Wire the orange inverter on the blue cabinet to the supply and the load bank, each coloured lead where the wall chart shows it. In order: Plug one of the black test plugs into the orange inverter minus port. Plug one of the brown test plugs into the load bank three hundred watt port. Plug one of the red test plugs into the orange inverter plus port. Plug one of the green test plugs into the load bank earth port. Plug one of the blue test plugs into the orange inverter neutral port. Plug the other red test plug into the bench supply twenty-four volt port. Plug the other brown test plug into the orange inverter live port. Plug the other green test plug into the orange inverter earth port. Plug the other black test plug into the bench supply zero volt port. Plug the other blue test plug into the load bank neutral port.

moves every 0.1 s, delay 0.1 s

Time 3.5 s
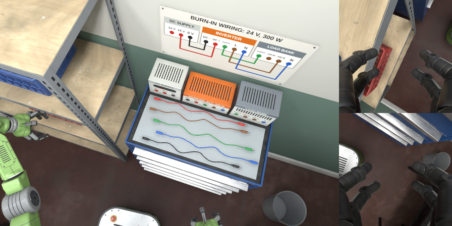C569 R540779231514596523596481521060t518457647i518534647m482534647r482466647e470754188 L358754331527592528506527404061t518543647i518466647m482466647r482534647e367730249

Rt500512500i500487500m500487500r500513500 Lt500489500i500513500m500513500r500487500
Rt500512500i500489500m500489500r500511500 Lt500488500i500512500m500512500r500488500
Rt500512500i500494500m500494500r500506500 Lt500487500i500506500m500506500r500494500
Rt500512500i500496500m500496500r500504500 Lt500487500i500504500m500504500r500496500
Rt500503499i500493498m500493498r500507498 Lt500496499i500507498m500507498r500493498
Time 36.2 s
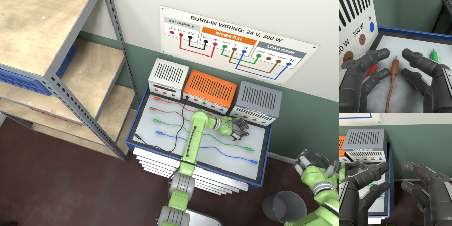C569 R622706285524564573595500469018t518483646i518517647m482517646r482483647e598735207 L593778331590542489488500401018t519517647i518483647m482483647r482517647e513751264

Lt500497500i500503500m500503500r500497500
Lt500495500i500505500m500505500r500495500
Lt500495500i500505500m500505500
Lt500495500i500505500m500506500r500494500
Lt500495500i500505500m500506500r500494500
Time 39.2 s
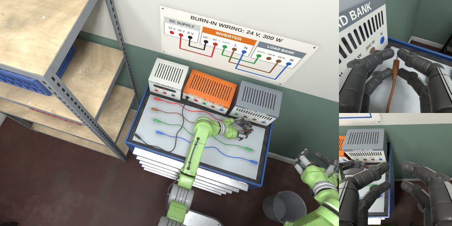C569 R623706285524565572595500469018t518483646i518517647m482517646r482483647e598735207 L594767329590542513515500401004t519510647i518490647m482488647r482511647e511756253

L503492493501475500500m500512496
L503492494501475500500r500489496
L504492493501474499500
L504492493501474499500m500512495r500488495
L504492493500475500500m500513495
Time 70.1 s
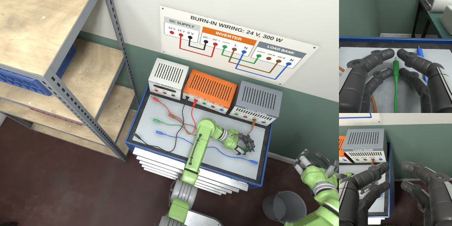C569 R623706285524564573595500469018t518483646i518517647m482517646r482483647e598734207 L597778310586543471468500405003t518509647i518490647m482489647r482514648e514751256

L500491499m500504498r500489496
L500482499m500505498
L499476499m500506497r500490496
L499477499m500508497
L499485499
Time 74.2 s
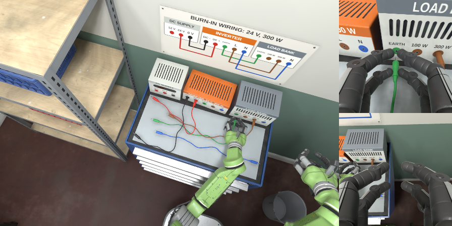C569 R623706285524564573595500469018t518483646i518517647m482517646r482483647e598734207 L582770341524543587596500473003t518509647i518490647m482489647r482511647e514759232

L502499508503501499500
L502500506506500498500r500479490
L501499505507500498500m500520491
L501499505506500498500
Lt500506500i500495500m500514492r500485491
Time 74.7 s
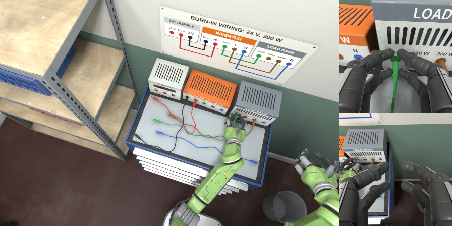C569 R623706285524564573595500469018t518483646i518517647m482517646r482483647e598734207 L583770346527538588596500471003t518509647i518490647m482489647r482511647e515759234

L500499501t500510500i500490500m500508493r500490492
L499499499m500507493r500492493
Lm500506494r500493494
Lm500505496r500495496
Lm500504498r500496498
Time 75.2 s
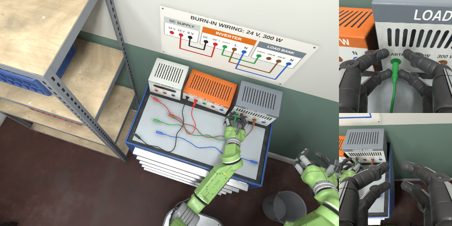C569 R623706286524565572595500469018t518483646i518517647m482517646r482483647e598734207 L583770346527536589596500471022t518519647i518481647m482488643r482511643e515760233

Lm500503499r500498499
Lm500501500r500499500
Lm500500501r500500501
Lm500499501r500501501
Lm500498501r500502501
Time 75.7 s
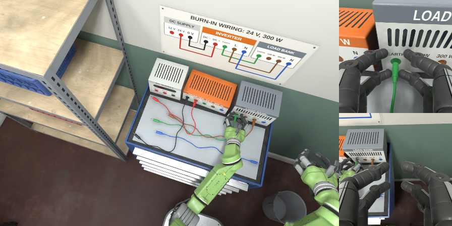C569 R623706285524564573595500469018t518483646i518517647m482517646r482483647e598734207 L583770346527535589596500471023t518519647i518480647m482487644r482513644e515760233

Lm500496502r500504502
Lm500495502r500505502
Lm500496502r500505502
Lm500497501
L498500496498501500500t500499500i500501500m500500501r500500501
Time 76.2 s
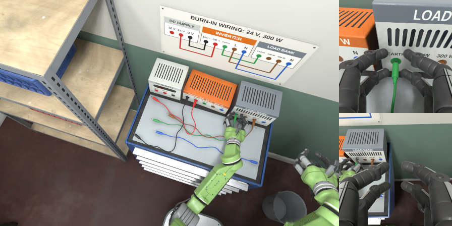C569 R623706285524565573595500469018t518483646i518517647m482517646r482483647e598734207 L583770346527535589596500471023t518519647i518480647m482482646r482518646e515760233

L496502490494502501500t500494498i500508497m500508497r500492497
L496502489494502502500t500497500i500502500m500502500r500498500
L497501493t500496500i500504500m500504500r500496500
Lt500497500i500502501m500502501r500498501
L499499499499500500500t500496500i500504500m500504500r500496500
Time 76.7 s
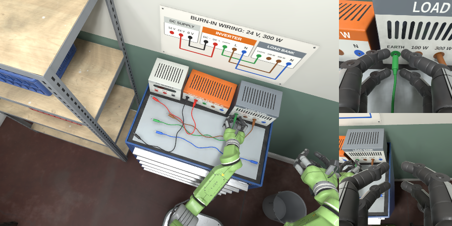C569 R623706285524565573595500469018t518483646i518517647m482517646r482483647e598734207 L582771343529541586595500469015t518515646i518484646m482485646r482515646e514759232

Lt500496500i500504500m500504500r500496500
Lt500496500i500504500m500504500r500496500
Lt500496500i500504500m500504500r500496500
Lt500496500i500504500m500505500r500495500
Lt500496500i500504500m500499500r500501500
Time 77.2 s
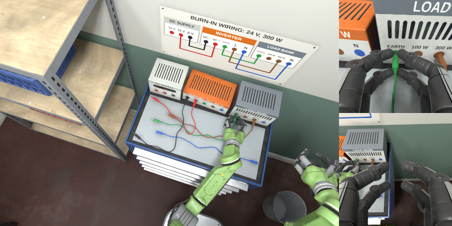C569 R623706285524565573595500469018t518483646i518517647m482517646r482483647e598734207 L582771343529542586595500469003t518509646i518490646m482490647r482510647e514759232

L500500500t500496500i500504500r500501499
L501499501502500503500t500496500i500505500m500499499
L503498503504500510500t500495500i500505500
L505498504505500515500t500495499i500506499
L505499503505500517500t500496498i500507497m500504499r500496499
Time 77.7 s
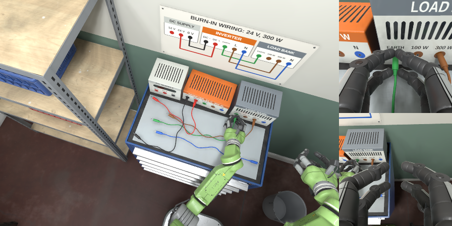C569 R623706285524565573595500469018t518483646i518517647m482517646r482483647e598734207 L583771343526542587595506469000t518505648i518492648m482489646r482511646e515759233

L503500502503500509500t500495497i500508496m500506498r500495498
L500500503499500496500
L497500504495500485500
L496499505494500481500t500496498i500507497
L496500505494500480500r500495499
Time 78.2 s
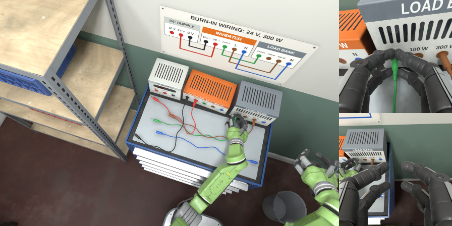C569 R623706285524564573595500469018t518483646i518517647m482517646r482483647e598734207 L584771345524542588594512469000t518505647i518493647m482488646r482511646e517758234

L496501504494500480500i500506497
L498501503t500496498
L501501501501500503500
L502501499504500511500t500497498
L501501495503500510500
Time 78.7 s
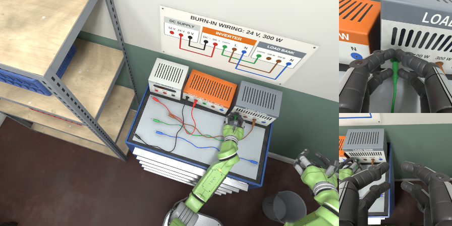C569 R623706285524564573595500469018t518483646i518517647m482517646r482483647e598734207 L583771346533542585594490469000t518505647i518493647m482489646r482511646e514758235

L499501495502500505500
Li500505497
L498501497i500505498
Lt500497498
hold
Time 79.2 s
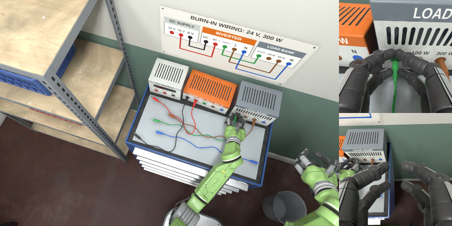C569 R623706285524565573595500469018t518483646i518517647m482517646r482483647e598734207 L583771345529541586595500469000t518505647i518493647m482489646r482511647e515759234

Li500505498
L500501499
L500500501
L500500500t500501499i500501499m500502499r500497499
Lt500509500i500493500m500497500r500503500
Lt500515500i500486500m500492500r500508500
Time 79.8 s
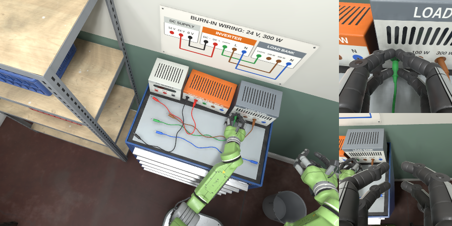C569 R623706285524564573595500469018t518483646i518517647m482517646r482483647e598734207 L583771345529542586595500469000t518506646i518493647m482489646r482511647e515759234

Li500486500m500492500r500508500
Li500491500r500506500
Li500497500
Lr500501500
Lt500499500
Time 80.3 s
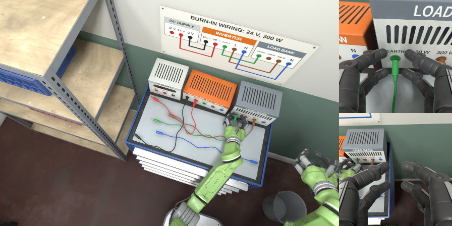C569 R623706285524565572595500469018t518483646i518517647m482517646r482483647e598734207 L583771346529542586595500469026t518521646i518479646m482481646r482519647e515759234

L499499499
Li500501500
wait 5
L498500494
L496501489499500500500t500499500i500502500m500502500r500497500
L496500490t500496500i500504500m500503500r500496500
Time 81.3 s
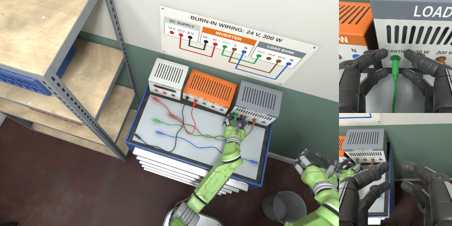C569 R623706285524565573595500469018t518483646i518517647m482517646r482483647e598734207 L583771345529542586595500469024t518520646i518480646m482481646r482520647e515759234

L498499495m500503500r500497500
Lt500498500i500504499m500504499r500496499
Lt500492497i500513495m500513495r500486495
Lt500499500i500502499m500502499r500497499
Lt500494498i500508497m500508497r500492497
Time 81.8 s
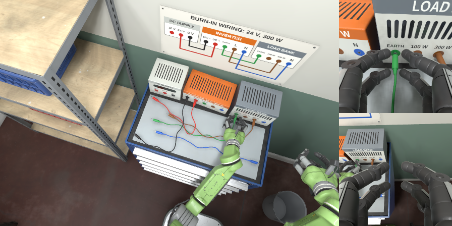C569 R623706285524565573595500469018t518483646i518517647m482517646r482483647e598734207 L582771342529543586595499468012t518515645i518487645m482487645r482512645e514759232

Lt500500502i500498503m500494503r500505502
Lt500499502i500499503
Lt500499502i500499503
Lt500496501i500503501
Lt500495500i500505500
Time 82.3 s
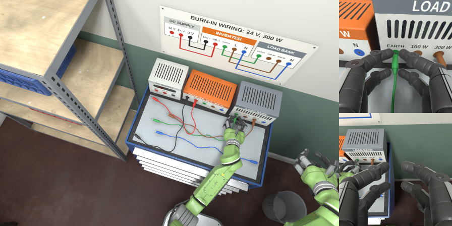C569 R623706285524565573595500469018t518483646i518517647m482517646r482483647e598734207 L582771342529543586595500469006t518512647i518489647m482485646r482513646e514759232

Lt500494500i500506500r500501501
Lt500493497i500511495m500511496r500490497
Lt500482490i500526485m500528487r500474487
Lt500479487i500530480m500531483r500470483
L500498500501500501500t500479488i500530481m500526486r500474485
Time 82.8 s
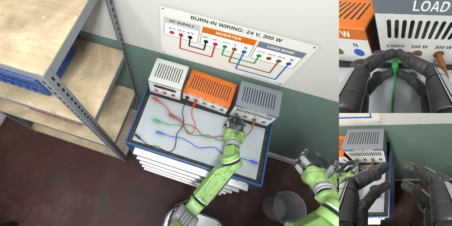C569 R623706285524565573595500469018t518483646i518517647m482517646r482483647e598734207 L582771343529543586595500469000t518505646i518495646m482491644r482508644e514759232

L501498502502500507500t500472481i500539470m500535476r500465475
L503498504504500512500t500476485i500535476m500530481r500470481
L505499505505500516500t500480488i500530481m500525486r500475486
L505500505505500515500t500482490i500527483m500521488r500478488
L503500507502500503500t500481489i500529482m500522487r500477487
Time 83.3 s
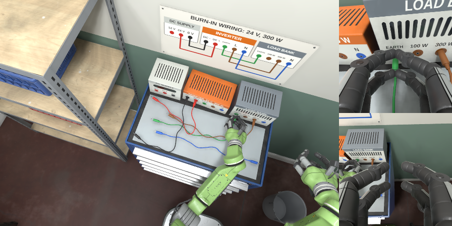C569 R623706284524564573595500469018t518483646i518517647m482517646r482483647e598734207 L583771343523543588594515469000t518504646i518495646m482494643r482506644e516758233

L500500509498500490500t500480488i500530481m500523486r500476486
L498499510496500482500t500479487i500531480m500525485r500475485
L498499511495500480500t500478487i500532479m500526485r500474485
L499500512495500480500i500533478m500527484r500473484
L499500513496500482500t500477486i500534477m500528483r500472483
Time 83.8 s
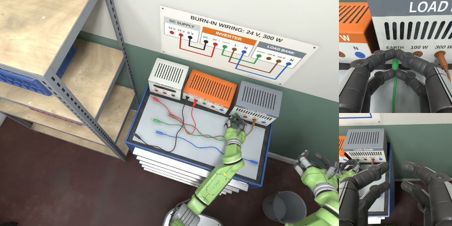C569 R622705284524564573595500469018t518483646i518517647m482517646r482483647e598734207 L582771343528544586595501469000t518504646i518495646m482493644r482506644e515758234

L502500511500500494500t500476485i500535476m500529482r500471482
L505500509504500507500i500535475m500530481r500470481
L505500505505500510500t500475484i500536474m500531480r500469480
L503500502504500507500t500474483i500537473m500532479r500468479
L502501502t500474482i500538471m500533477r500467477
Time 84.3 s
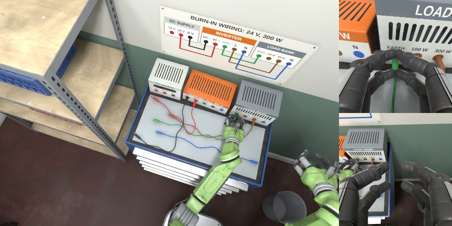C569 R622705284524564573595500469018t518483646i518517647m482517646r482483647e598734207 L582771344530544585595497468000t518504646i518495646m482494644r482506644e515758234

Lt500473481i500539470r500466476
Lm500534476
Lt500473482
hold
L500500501501501499500t500482489i500529481m500525485r500475485
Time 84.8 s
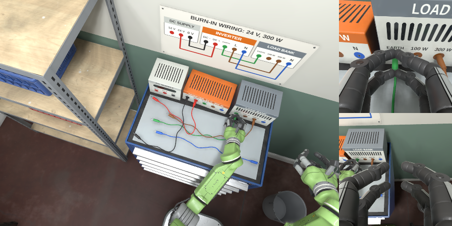C569 R623706285524564573595500469018t518483646i518517647m482517646r482483647e598734207 L582771344528543586595500468000t518504645i518495646m482493644r482506644e515758234

L499499499501502499500t500500497i500507494m500505497r500495497
Lt500512501i500489500m500490502r500510502
L499500498t500512501i500487501m500488503r500513503
L499501498500501500500m500486504r500515504
L499501497m500493502r500507502
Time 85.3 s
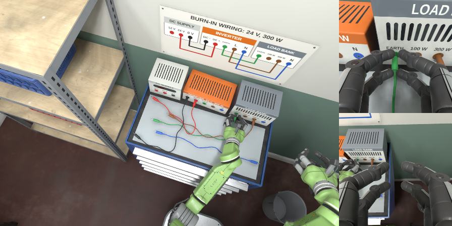C569 R623706285524565572595500469018t518483646i518517647m482517646r482483647e598734207 L582771344530543585594500467010t518514646i518488645m482487645r482512645e514759233

L499500498m500498500r500502500
Lm500501499
hold
Lm500501500r500499500
hold
hold
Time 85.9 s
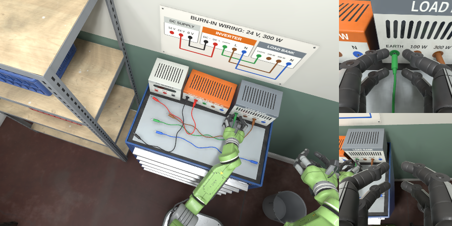C569 R623706285524565573595500469018t518483646i518517647m482517646r482483647e598734207 L582771343531543585594500466019t518518646i518483646m482482646r482518647e513759233

L499499499501500500500i500501500m500501500r500498500
L499500500t500495498i500508497m500508497r500491497
L499500500t500499500i500501500m500502500r500498500
Lt500497501i500503501m500503501r500496501
Lt500498501m500502501r500498501
Lt500496500i500503500m500504500r500496500
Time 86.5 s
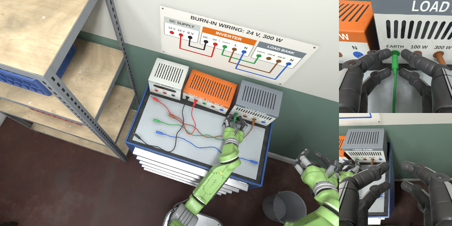C569 R623706285524565573595500469018t518483646i518517647m482517646r482483647e598734207 L582771344531542585594500466013t518515646i518486646m482486646r482513647e513759232

Lt500495500i500505500m500505500r500495500
Lt500496500i500505500m500504500r500495500
Lt500496500i500504500m500504500r500495500
Lt500495500i500505500m500499500r500500499
Li500505500
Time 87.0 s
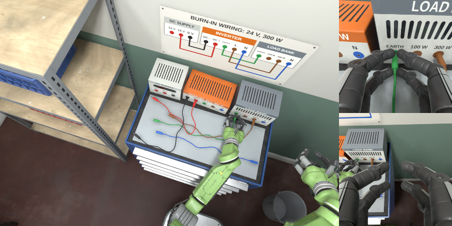C569 R623706285524565573595500469018t518483646i518517647m482517646r482483647e598734207 L582771344531542585594500466000t518508646i518492646m482489647r482509648e513759232

Lt500495500i500505500
L499499500t500495500i500506500
L499499501501500501500t500494499i500507499
L501499503503500506500t500495497i500508496m500506498r500495498
L503499505504501512500
